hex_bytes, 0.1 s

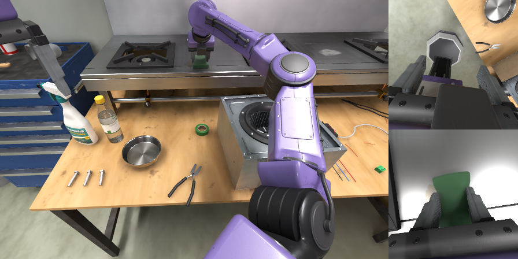R 23 313 754, -2 86 50, 100 0 4, 47. L -238 143 207, 0 100 0, 68 0 74, 94. Camera 584, 0 69 72, 100 0 0

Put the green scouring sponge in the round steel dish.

8037648028018007FF8278007FE8008008007FF000
